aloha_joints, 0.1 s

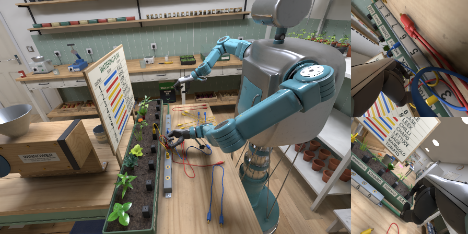R joints 104 85 -126 135 7 -49 89, 444 -332 175, 36 0 -93, 93 0 36, 12, tips 17 28 106, 18 66 108, 6 44 74. L joints 67 12 -117 88 -22 -84 37, 544 68 73, 80 56 -21, -57 82 0, 8, tips 17 -31 106, 17 -66 107, 6 -43 74. Torso joints 380. Base. Camera 479 717 652, 1 -84 -54, -100 3 -7
[1.176, 0.214, -2.044, 1.542, -0.392, -1.462, 0.648, 0.09, 0.017, -0.031, 0.106, 0.017, -0.066, 0.107, 0.006, -0.043, 0.074, 1.812, 1.477, -2.207, 2.357, 0.115, -0.861, 1.548, 0.13, 0.017, 0.028, 0.106, 0.018, 0.066, 0.108, 0.006, 0.044, 0.074, 0.380, 0.000, 0.000, 0.000]

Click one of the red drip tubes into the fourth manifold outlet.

[1.175, 0.219, -2.046, 1.543, -0.395, -1.460, 0.650, 0.03, 0.018, -0.034, 0.106, 0.017, -0.061, 0.108, 0.006, -0.044, 0.074, 1.811, 1.477, -2.207, 2.357, 0.115, -0.862, 1.548, 0.13, 0.017, 0.027, 0.107, 0.018, 0.066, 0.108, 0.006, 0.044, 0.074, 0.380, 0.000, 0.000, 0.000]
